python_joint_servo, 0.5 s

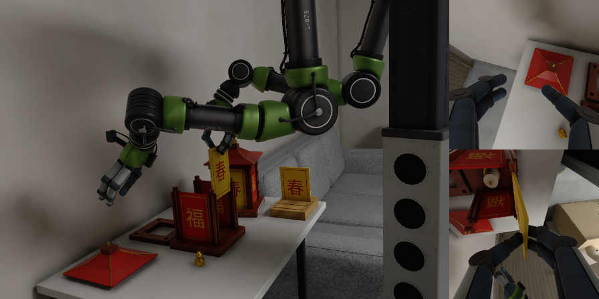R joints -43 10 98 13 -69 -152, 390 200 1091, -33 38 -86, -88 -46 14, 0, tips 0 -8 145, 12 7 147, -12 7 146. L joints 60 -10 112 45 -90 54, 371 523 1047, 43 39 -82, 56 -82 -10, 51, tips 0 35 146, 12 -34 146, -12 -34 147. Torso joints 841. Base. Camera -460 856 1299, 77 -61 -19, -64 -77 -8
right.servo_j([-0.755, 0.175, 1.718, 0.232, -1.200, -2.649])
right.gripper.move(0.000)
right.move_thumb(0.000, -0.008, 0.145)
right.move_index(0.012, 0.007, 0.147)
right.move_middle(-0.012, 0.007, 0.146)
left.servo_j([1.054, -0.179, 1.947, 0.794, -1.569, 0.947])
left.gripper.move(0.051)
left.move_thumb(0.000, 0.035, 0.146)
left.move_index(0.012, -0.034, 0.146)
left.move_middle(-0.012, -0.034, 0.147)
torso.move(0.841)
base.move(0.000, 0.000, 0.000)

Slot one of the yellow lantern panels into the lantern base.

right.servo_j([-0.753, 0.147, 1.497, 0.265, -0.952, -2.711])
right.move_thumb(0.000, 0.006, 0.139)
right.move_index(0.012, -0.005, 0.141)
right.move_middle(-0.012, -0.004, 0.141)
left.gripper.move(0.052)
left.move_index(0.012, -0.034, 0.147)
